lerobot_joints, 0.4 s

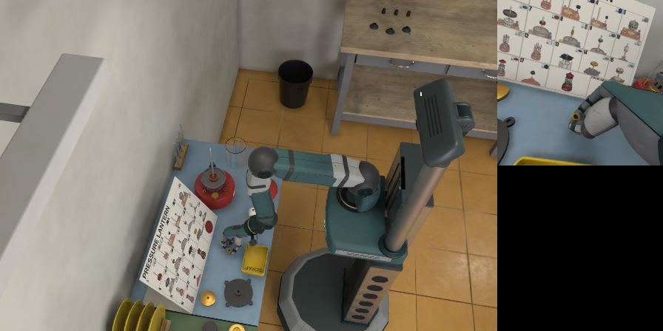R joints -11 66 124 -53 38, 495 121 37, 13 40 -91, 95 -31 0, 3, tips 15 33 124, 16 58 125, 6 44 70. Torso joints 785. Base. Camera 280 920 1763, 10 -57 -81, -99 -16 0
{"j1.pos": -11.4, "j2.pos": 65.5, "j3.pos": 124.2, "j4.pos": -53.2, "j5.pos": 37.8, "grip.pos": 3, "thumb_x.pos": 15.5, "thumb_y.pos": 33.1, "thumb_z.pos": 124.0, "index_x.pos": 16.3, "index_y.pos": 58.2, "index_z.pos": 125.4, "middle_x.pos": 6.5, "middle_y.pos": 43.7, "middle_z.pos": 70.3, "t1.pos": 785.1, "forward.pos": 0.0, "left.pos": 0.0, "turn_left.pos": 0.0}

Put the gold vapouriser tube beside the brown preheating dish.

{"j1.pos": -4.7, "j2.pos": 53.9, "j3.pos": 131.1, "j4.pos": -48.5, "j5.pos": 37.8, "grip.pos": 0, "thumb_x.pos": 16.4, "thumb_y.pos": 43.8, "thumb_z.pos": 121.4, "index_x.pos": 17.5, "index_y.pos": 47.4, "index_z.pos": 121.6, "middle_x.pos": 6.5, "middle_y.pos": 43.7, "middle_z.pos": 66.0, "t1.pos": 785.2, "forward.pos": -0.1, "left.pos": 0.0, "turn_left.pos": 0.0}
